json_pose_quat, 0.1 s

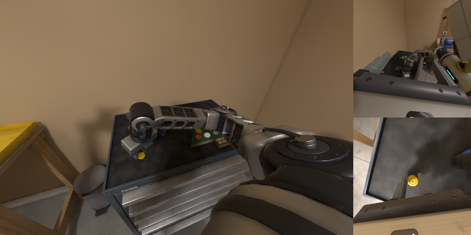R 428 -156 26, 30 5 -95, 18 -98 0, 29. L 352 99 470, -9 -98 -18, -96 13 -25, 110. Base. Head -42 34. Camera 106 -59 402, 61 -55 -56, -67 -74 0
{"right": {"position": [0.428, -0.156, 0.026], "rotation": [0.013, -0.984, -0.087, -0.154], "gripper": 0.029}, "left": {"position": [0.352, 0.099, 0.470], "rotation": [0.414, 0.443, -0.627, 0.489], "gripper": 0.110}, "base": [0.000, 0.000, 0.000], "head": [-0.736, 0.599]}

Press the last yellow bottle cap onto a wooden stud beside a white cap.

{"right": {"position": [0.420, -0.178, 0.053], "rotation": [0.008, -0.987, -0.053, -0.154], "gripper": 0.000}}
